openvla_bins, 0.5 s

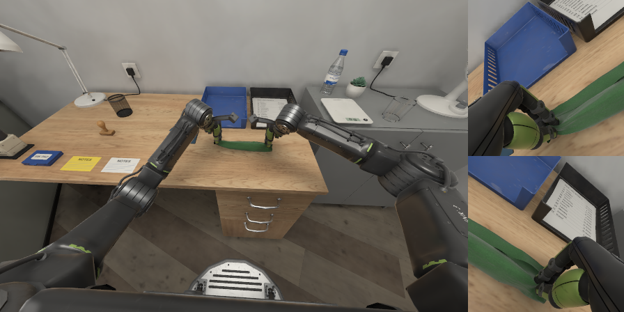R 144 -54 657, -4 67 74, 8 -74 67, 0, tips 14 39 125, 23 49 125, 5 51 125, -10 43 56, -22 42 51. L -72 -70 675, 4 68 73, -9 73 -68, 0, tips 15 -40 126, 25 -50 126, 6 -51 125, -10 -42 56, -22 -42 51. Base. Camera 1231, 0 -67 -74

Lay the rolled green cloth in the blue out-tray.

128 115 114 128 128 128 0 128 128 128 128 128 128 128 128 128 128 128 128 128 128 128 128 116 115 128 128 128 0 128 128 128 128 128 128 128 128 128 128 128 128 128 128 128 128 128 128
